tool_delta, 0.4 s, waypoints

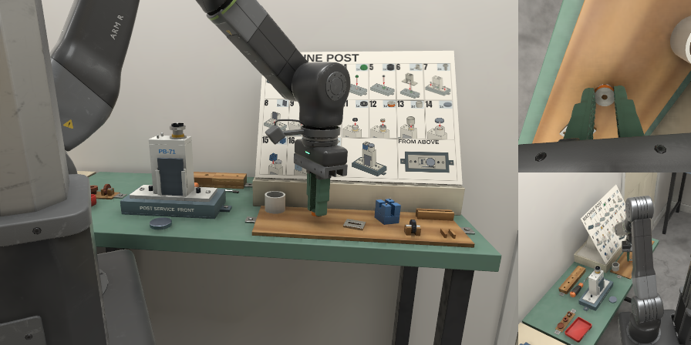R 108 261 654, 0 100 0, -38 0 93, 18. Camera 303, 0 28 96, 100 1 0

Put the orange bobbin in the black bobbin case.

R597588406500500500490
